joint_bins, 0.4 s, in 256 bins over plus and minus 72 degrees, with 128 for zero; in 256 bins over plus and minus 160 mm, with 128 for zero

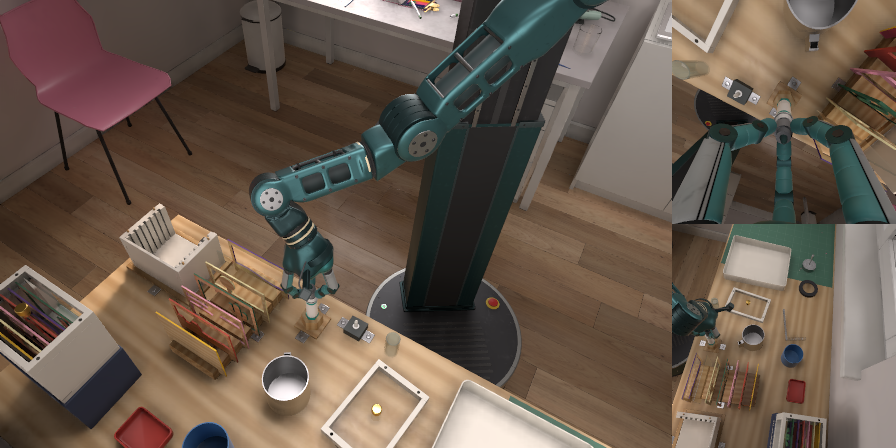R joints 72 41 41 31 -108 53, 276 -422 141, 0 -1 -100, -53 -85 1, 18, tips 0 -19 151, 15 9 152, -14 8 151. Torso joints 821. Base. Camera 815 -384 959, -65 2 -76, 3 100 0

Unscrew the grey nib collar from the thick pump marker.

131 115 152 141 141 167 39 128 126 128 130 129 129 126 129 128 128 128 128 128
